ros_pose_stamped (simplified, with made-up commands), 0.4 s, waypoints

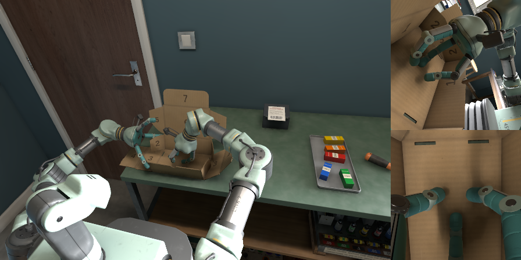R 568 34 847, 2 45 -89, 86 -47 -22, 33, tips 0 -24 146, 20 12 147, -23 13 146. L 565 105 932, 1 -99 -11, 0 -11 99, 142, tips 0 105 130, 94 -55 129, -95 -56 128. Base. Camera -129 -316 1580, 74 27 -61, 28 -96 -9
right_pose: {position: {x: 0.5678, y: 0.0340, z: 0.8472}, orientation: {x: -0.848, y: -0.478, z: -0.120, w: 0.196}}
right_gripper: {position: 0.0333}
right_thumb: {thumb_x: 0.0000, thumb_y: -0.0240, thumb_z: 0.1464}
right_index: {index_x: 0.0203, index_y: 0.0118, index_z: 0.1465}
right_middle: {middle_x: -0.0228, middle_y: 0.0134, middle_z: 0.1465}
left_pose: {position: {x: 0.5648, y: 0.1055, z: 0.9320}, orientation: {x: 0.745, y: 0.003, z: 0.003, w: 0.668}}
left_gripper: {position: 0.1421}
left_thumb: {thumb_x: 0.0000, thumb_y: 0.1051, thumb_z: 0.1297}
left_index: {index_x: 0.0943, index_y: -0.0553, index_z: 0.1294}
left_middle: {middle_x: -0.0955, middle_y: -0.0564, middle_z: 0.1283}
base: {forward: 0.0000, left: 0.0000, turn_left: 0.000}

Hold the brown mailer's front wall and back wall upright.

right_pose: {position: {x: 0.5668, y: 0.0337, z: 0.8349}, orientation: {x: -0.848, y: -0.477, z: -0.117, w: 0.200}}
right_gripper: {position: 0.0521}
right_thumb: {thumb_x: 0.0000, thumb_y: -0.0234, thumb_z: 0.1464}
right_index: {index_x: 0.0202, index_y: 0.0114, index_z: 0.1461}
right_middle: {middle_x: -0.0467, middle_y: 0.0262, middle_z: 0.1514}
left_pose: {position: {x: 0.5653, y: 0.1065, z: 0.9382}, orientation: {x: 0.743, y: 0.003, z: 0.003, w: 0.669}}
left_thumb: {thumb_x: 0.0000, thumb_y: 0.1043, thumb_z: 0.1304}
left_index: {index_x: 0.0898, index_y: -0.0520, index_z: 0.1339}
left_middle: {middle_x: -0.0901, middle_y: -0.0521, middle_z: 0.1339}
base: {forward: 0.0000, left: -0.0001, turn_left: 0.000}
